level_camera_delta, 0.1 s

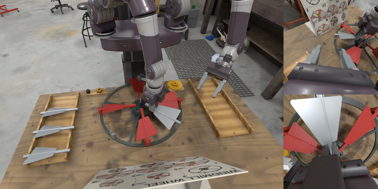R 43 564 469, 0 100 0, -60 0 -80, 11. L 275 475 484, -52 62 -59, -75 0 66, 62. Base. Camera 672, -1 71 70, 100 2 0

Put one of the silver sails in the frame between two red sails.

R499502502500499500489 L500500500
